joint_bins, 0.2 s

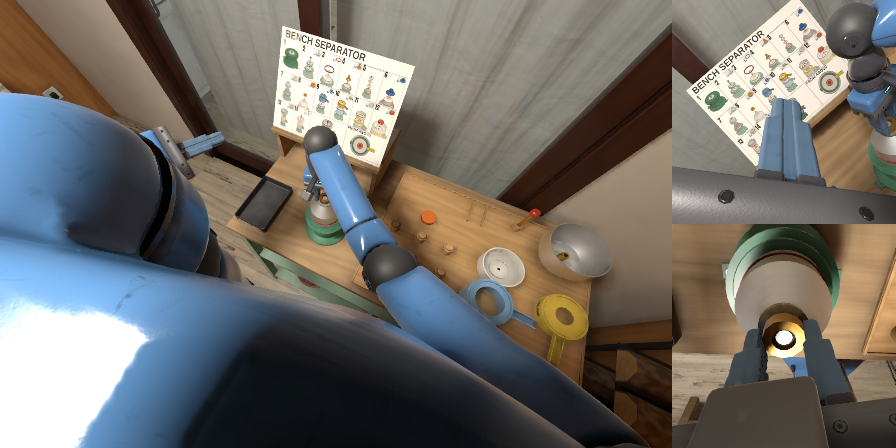R joints -51 44 55 0 -100 38, 453 250 201, 0 -1 -100, 23 -97 1, 32. L joints 82 5 142 94 -107 103, 322 410 484, 92 -33 -21, -38 -63 -67, 0. Torso joints 717. Base. Camera 85 27 882, 40 20 -90, 45 -89 0

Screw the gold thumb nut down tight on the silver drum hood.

128 129 126 127 128 214 0 128 128 128 128 128 128 0 128 128 128 128
